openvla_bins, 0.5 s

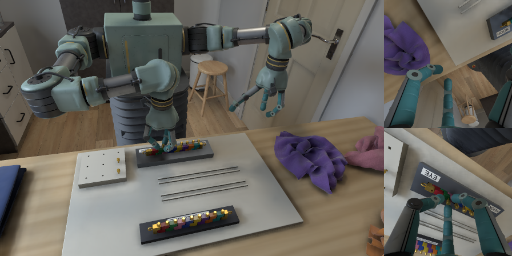R -92 53 762, -6 79 61, 97 -10 23, 17, tips 0 -17 146, 15 8 146, -14 8 146. L 232 -58 781, -6 79 62, -97 11 -23, 86, tips 0 111 126, 18 -10 146, -18 -10 147. Base. Camera 584, 6 -79 -62

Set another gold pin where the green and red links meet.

81 123 104 128 128 128 32 128 128 128 128 128 128 128 128 128 128 128 128 128 128 128 154 128 128 128 128 128 128 128 128 128 128 128 128
